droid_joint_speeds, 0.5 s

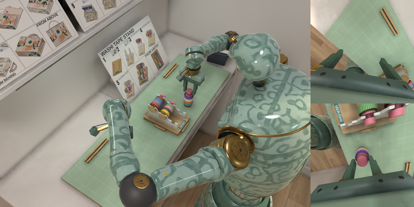R joints 84 41 -72 126 -143 129 126, 402 -152 113, 0 0 -100, 100 0 0, 38. L joints 133 64 -118 116 -110 104 -131, 448 320 177, -1 0 -100, 57 -82 -1, 110. Torso joints 251. Base. Camera 36 753 1048, 36 -58 -73, -85 -53 0

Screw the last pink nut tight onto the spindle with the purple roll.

[0.30, 0.05, -0.33, 0.01, 0.33, -0.38, -1.79, 0.65, 0.00, 0.00, 0.00, 0.00, 0.00, 0.00, 0.00, 0.00, 0.000, 0.000, 0.000, 0.000]
